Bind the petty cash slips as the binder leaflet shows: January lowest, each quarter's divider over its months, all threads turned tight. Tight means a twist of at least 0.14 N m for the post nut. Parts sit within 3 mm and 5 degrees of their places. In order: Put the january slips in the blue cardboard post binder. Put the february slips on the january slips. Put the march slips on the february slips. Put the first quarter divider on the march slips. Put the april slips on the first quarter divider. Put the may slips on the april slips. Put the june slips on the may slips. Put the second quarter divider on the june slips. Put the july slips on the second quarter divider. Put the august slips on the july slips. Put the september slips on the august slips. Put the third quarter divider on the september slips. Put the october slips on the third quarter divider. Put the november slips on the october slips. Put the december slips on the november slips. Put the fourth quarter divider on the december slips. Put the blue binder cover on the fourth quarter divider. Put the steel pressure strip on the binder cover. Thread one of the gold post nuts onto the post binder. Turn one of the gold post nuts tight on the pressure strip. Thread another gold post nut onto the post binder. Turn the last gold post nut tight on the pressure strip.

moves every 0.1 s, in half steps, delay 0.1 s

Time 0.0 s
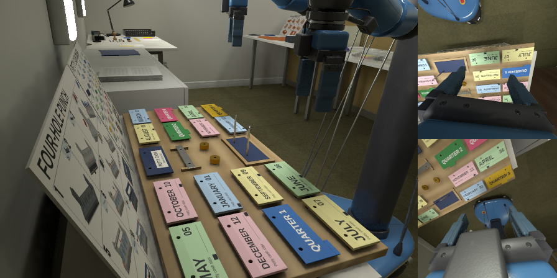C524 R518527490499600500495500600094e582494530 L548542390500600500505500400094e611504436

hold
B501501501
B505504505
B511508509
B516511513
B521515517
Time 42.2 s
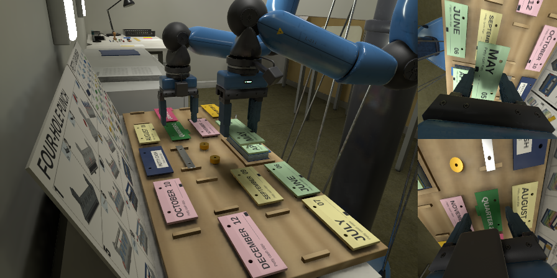C524 R478579453501600500406501467079e547523492 L516564403500600499406499466055e594525400

L529502597
L525506580
L519506559
L511504540
L506502523
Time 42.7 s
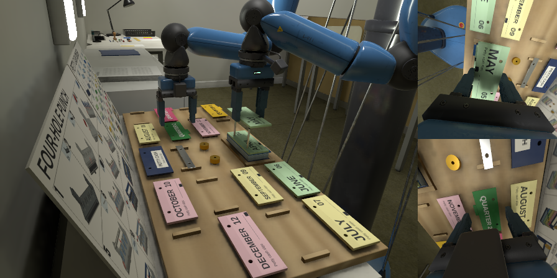C524 R477579454500600500406500467079e547523492 L524564427500600499406499466055e597525400

L503502513
L502502509
hold
L500498500
hold
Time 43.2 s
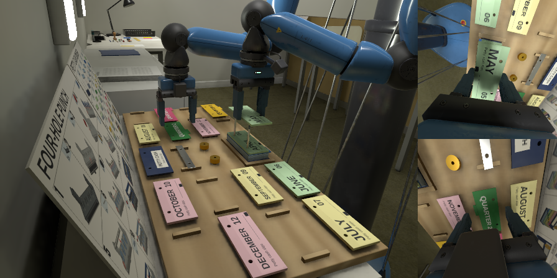C524 R477579454500600500406500467079e547523492 L525565430500600500406500466055e597525401

hold
L500506500
L500512500
L503516500
L503516500
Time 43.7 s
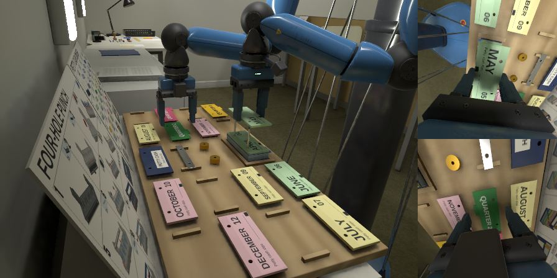C524 R477579454500600500406500467079e547523492 L525566430500600500406500466055e597525401

L500516500
L500514500
L500508500
hold
L500500500
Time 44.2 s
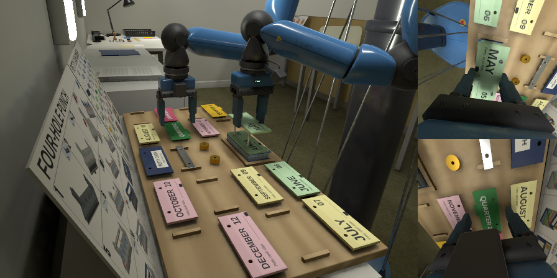C524 R477579454500600500406500467079e547523492 L525570430500600500406500466055e598525400

hold
hold
L500508500
L500520500
L502532499
L502540499
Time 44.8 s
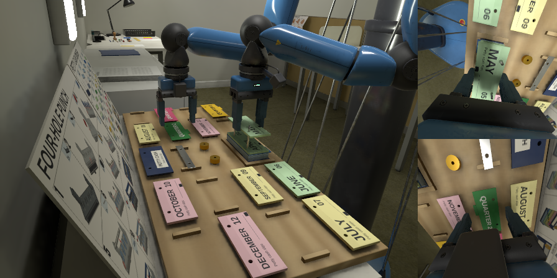C524 R477579454500600500406500467079e547523492 L525573430500600500406500466055e598525400

L500536500
L500526500
L500516500
L500508500
hold
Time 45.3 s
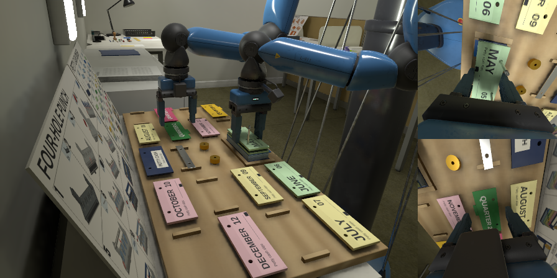C524 R477579454500600500406500467079e547523492 L525581430500600500406500466055e599525400

hold
hold
L501500502500500500516
hold
hold
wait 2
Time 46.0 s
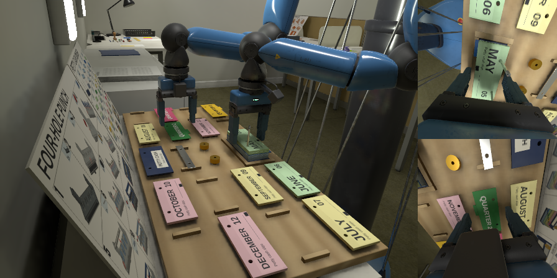C524 R477579454500600500406500467079e547523492 L525581430500600500406500466070e599525400

hold
L500490500
L500474500
L502450496
L506420488
L519424467
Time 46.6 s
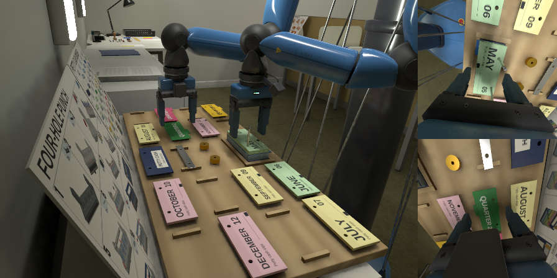C524 R477579454500600500406500467079e547523492 L525575430500600500406500466071e599525400

L536456436
L548490416
L550516409
L550534412
L548548416499502498500
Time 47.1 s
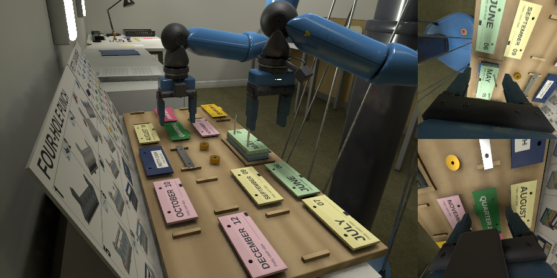C524 R477579454500600500406500467079e547523492 L534566412500600500406500466071e611524397

L540552428
L532546444
L523534461
L516522475
L507510487
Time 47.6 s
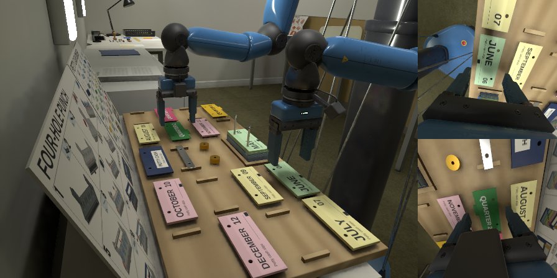C524 R477579454500600500406500467079e547523492 L543577395500600501406501467071e623522402

L503504495
hold
hold
hold
L500512500
L500524500
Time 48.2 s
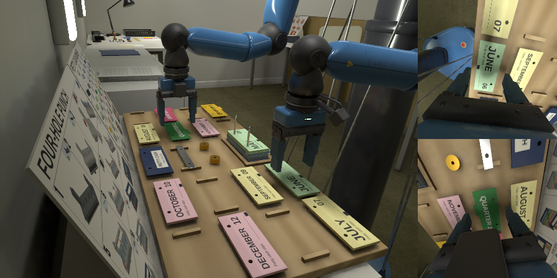C524 R477579454500600500406500467079e547523492 L545579393500600500406500467071e624521403

L500530500
L500532500
L500524500
L500514500
L500506500
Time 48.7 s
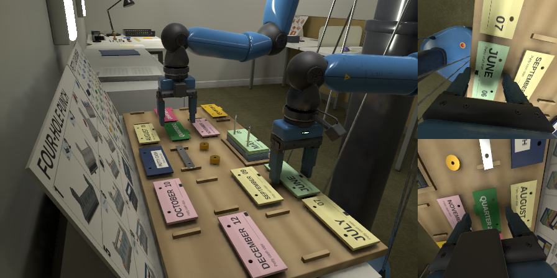C524 R477579454500600500406500467079e547523492 L545587393500600500406500467071e623521403

hold
hold
L500500500500500500478
hold
hold
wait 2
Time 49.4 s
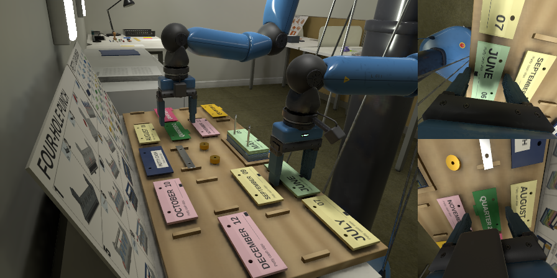C524 R477579454500600500406500467079e547523492 L545588393500600500406500467064e623521403

hold
L500496500
L500484500
L501468502500500500493
L498438507500500500504
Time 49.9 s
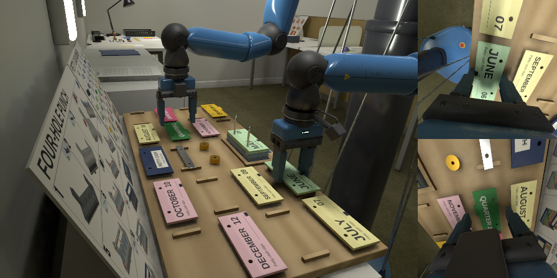C524 R477579454500600500406500467079e547523492 L544585393500600500406500467055e623521403

L491414517
L479414535
L470428555
L459454571
L452480584
